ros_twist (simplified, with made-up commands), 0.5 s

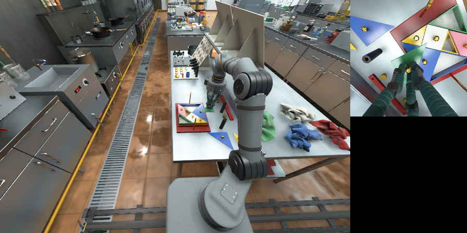R 581 -83 970, 0 0 -100, -18 98 0, 15. Base. Camera 18 166 1512, 66 -2 -75, -3 -100 0

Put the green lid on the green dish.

twist: {linear: {x: -0.034, y: 0.233, z: -0.007}, angular: {x: -0.01, y: 0.00, z: -1.90}}
gripper: {position: 0.007}
cmd_vel: {linear: {x: 0.000, y: 0.000}, angular: {z: 0.000}}
